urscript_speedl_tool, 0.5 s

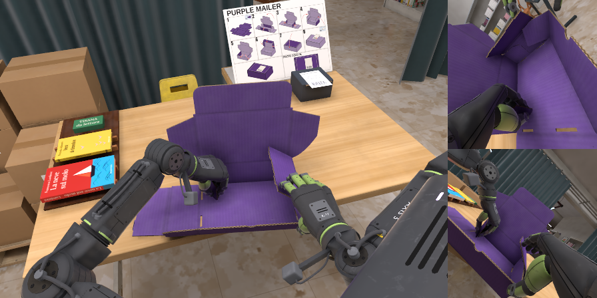R 117 558 457, -13 77 62, -25 -63 73, 84, tips 15 -2 124, 22 99 125, 4 95 125, -13 96 121, -28 96 107. L -68 635 580, -9 97 21, -91 0 -41, 0, tips 16 -43 123, 24 -56 126, 4 -52 125, -12 -50 120, -23 -49 108. Base. Camera 1461, -4 64 76, 100 6 0

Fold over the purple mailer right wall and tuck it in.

speedl(in_tool([-0.001, 0.040, 0.038, 0.02, 0.10, -0.13]), a=5) # right
rq_move(43) # right
set_thumb([0.000, 0.000, 0.000]) # right
set_index([-0.002, -0.007, 0.001]) # right
set_middle([0.000, 0.000, 0.000]) # right
set_ring([0.000, 0.000, 0.000]) # right
set_little([0.000, 0.000, 0.000]) # right
speedl(in_tool([0.000, -0.001, 0.000, 0.00, 0.00, 0.00]), a=5) # left
rq_move(255) # left
set_thumb([0.000, 0.000, 0.000]) # left
set_index([0.000, 0.000, 0.000]) # left
set_middle([0.000, 0.000, 0.000]) # left
set_ring([0.000, 0.000, 0.000]) # left
set_little([0.000, 0.000, 0.000]) # left
set_base([0.000, 0.000, 0.000])
